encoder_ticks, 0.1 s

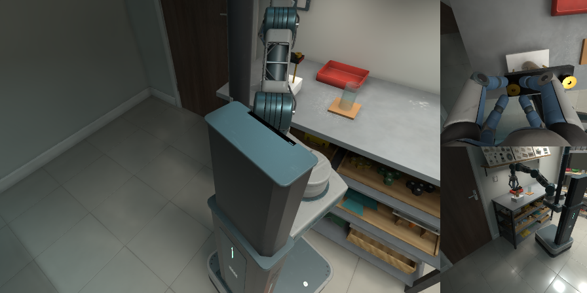R joints -86 42 40 42 0 98 170, 416 494 1077, 0 0 -100, -59 -80 0, 38, tips 0 -29 157, 29 0 157, 0 29 157, -28 0 158. Torso joints 575. Base. Camera -393 -228 1564, 39 57 -73, 80 -60 -5
1069,2531,2508,2520,2045,3163,3986,38,0,-29,157,29,0,157,0,29,157,-28,0,158,575,0,0,2048

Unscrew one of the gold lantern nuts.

993,2624,2626,2311,2048,3256,4012,38,0,-28,157,28,0,158,0,29,157,-28,0,158,574,0,0,2048
